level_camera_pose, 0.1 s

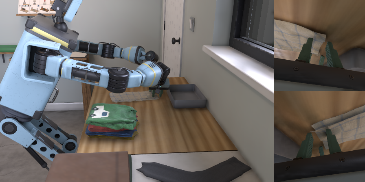R 116 581 1447, -6 86 50, -100 -4 -7, 31. L 100 579 1530, 3 86 -51, 99 4 13, 31. Base. Camera 602, 0 36 93, 100 0 0
R529645612494586550400496493031 L525645632503586449599504513031 B500500500

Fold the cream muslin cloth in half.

R529646612 L525646632503586449599504513031
